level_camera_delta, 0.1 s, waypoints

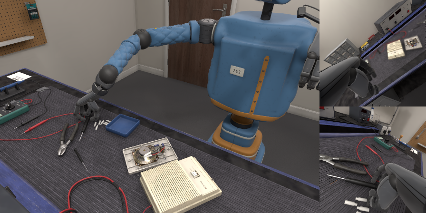R -297 548 719, 3 96 -26, -97 8 21, 7, tips 17 30 108, 25 63 108, 6 43 73, -13 40 65. L 402 268 533, 0 100 0, 55 0 84, 22, tips 17 -27 124, 25 -66 125, 6 -66 125, -14 -67 121. Camera 548, 0 55 83, 100 0 0

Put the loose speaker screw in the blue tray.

R501480500500500500499t500500499i500500500m500500501r500500501 L501500500500500500499t500500500i500500500m500500500r500500500
